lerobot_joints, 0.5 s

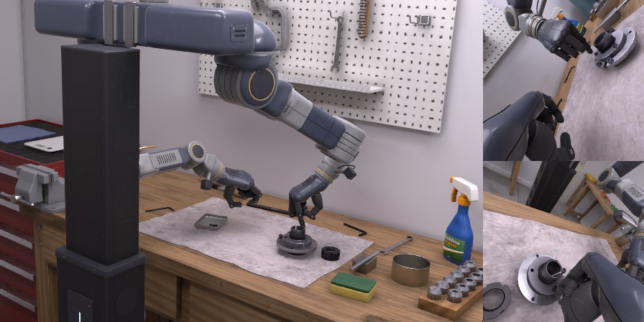R joints 17 62 -83 36 98 -93 -126, 491 -131 69, 0 0 -100, -79 61 0, 0, tips 21 44 80, 17 48 125, 6 44 74, -10 40 66, -22 39 60. L joints 56 -4 -63 92 29 -42 -63, 495 70 72, 42 1 -91, -61 74 -27, 8, tips 17 -30 106, 18 -64 108, 7 -43 74, -10 -40 66, -21 -39 60. Torso joints 789. Base. Camera -932 -956 677, 78 57 -26, 60 -80 4
{"right_j1.pos": 17.0, "right_j2.pos": 61.7, "right_j3.pos": -82.5, "right_j4.pos": 35.8, "right_j5.pos": 97.7, "right_j6.pos": -92.6, "right_j7.pos": -126.3, "right_grip.pos": 0, "right_thumb_x.pos": 21.0, "right_thumb_y.pos": 44.2, "right_thumb_z.pos": 80.4, "right_index_x.pos": 17.2, "right_index_y.pos": 48.0, "right_index_z.pos": 124.5, "right_middle_x.pos": 6.1, "right_middle_y.pos": 43.6, "right_middle_z.pos": 74.5, "right_ring_x.pos": -10.0, "right_ring_y.pos": 40.0, "right_ring_z.pos": 66.0, "right_little_x.pos": -22.1, "right_little_y.pos": 38.6, "right_little_z.pos": 59.7, "left_j1.pos": 56.5, "left_j2.pos": -3.8, "left_j3.pos": -63.0, "left_j4.pos": 92.5, "left_j5.pos": 28.8, "left_j6.pos": -42.4, "left_j7.pos": -62.5, "left_grip.pos": 8, "left_thumb_x.pos": 17.3, "left_thumb_y.pos": -30.3, "left_thumb_z.pos": 106.1, "left_index_x.pos": 17.9, "left_index_y.pos": -63.6, "left_index_z.pos": 108.1, "left_middle_x.pos": 6.6, "left_middle_y.pos": -43.1, "left_middle_z.pos": 74.0, "left_ring_x.pos": -10.1, "left_ring_y.pos": -40.0, "left_ring_z.pos": 65.8, "left_little_x.pos": -21.3, "left_little_y.pos": -38.7, "left_little_z.pos": 59.6, "t1.pos": 789.3, "forward.pos": 0.0, "left.pos": 0.0, "turn_left.pos": 0.0}

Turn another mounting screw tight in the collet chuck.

{"right_j1.pos": 16.1, "right_j2.pos": 60.7, "right_j3.pos": -82.3, "right_j4.pos": 33.6, "right_j5.pos": 97.2, "right_j6.pos": -91.7, "right_j7.pos": -128.0, "right_grip.pos": 0, "right_thumb_x.pos": 21.5, "right_thumb_y.pos": 43.9, "right_thumb_z.pos": 80.3, "right_index_x.pos": 17.0, "right_index_y.pos": 47.4, "right_index_z.pos": 124.5, "right_middle_x.pos": 6.1, "right_middle_y.pos": 43.6, "right_middle_z.pos": 74.4, "right_ring_x.pos": -10.1, "right_ring_y.pos": 40.0, "right_ring_z.pos": 65.9, "right_little_x.pos": -22.2, "right_little_y.pos": 38.5, "right_little_z.pos": 60.3, "left_j1.pos": 56.4, "left_j2.pos": -3.4, "left_j3.pos": -63.3, "left_j4.pos": 92.3, "left_j5.pos": 28.8, "left_j6.pos": -42.3, "left_j7.pos": -62.1, "left_grip.pos": 9, "left_thumb_x.pos": 17.3, "left_thumb_y.pos": -30.3, "left_thumb_z.pos": 106.1, "left_index_x.pos": 17.9, "left_index_y.pos": -63.0, "left_index_z.pos": 108.3, "left_middle_x.pos": 6.6, "left_middle_y.pos": -43.1, "left_middle_z.pos": 74.1, "left_ring_x.pos": -10.1, "left_ring_y.pos": -39.9, "left_ring_z.pos": 65.8, "left_little_x.pos": -21.0, "left_little_y.pos": -38.8, "left_little_z.pos": 59.6, "t1.pos": 789.1, "forward.pos": 0.0, "left.pos": 0.0, "turn_left.pos": 0.0}
